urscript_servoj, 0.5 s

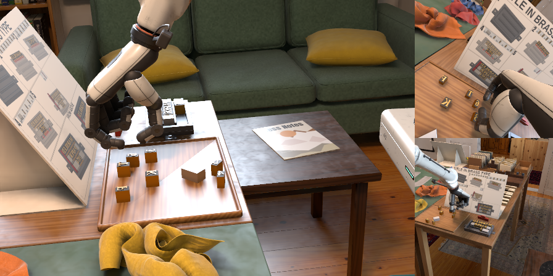R joints -1 24 102 -7 32 -11, 680 35 41, -18 -1 -98, 98 4 -18, 10, tips 25 44 155, 25 89 157, 9 62 105, -14 58 94, -31 55 85. Torso joints 431. Camera 503 997 474, 4 -91 -40, -100 -2 -5
servoj([-0.0178, 0.4107, 1.7829, -0.1144, 0.5535, -0.1874])
rq_move(237)
set_thumb([0.025, 0.044, 0.155])
set_index([0.025, 0.089, 0.157])
set_middle([0.009, 0.062, 0.105])
set_ring([-0.014, 0.058, 0.094])
set_little([-0.031, 0.055, 0.085])
set_torso([0.431])

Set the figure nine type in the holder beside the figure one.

servoj([-0.0552, 0.4370, 1.7942, -0.1500, 0.5110, -0.0926])
rq_move(238)
set_little([-0.030, 0.055, 0.085])
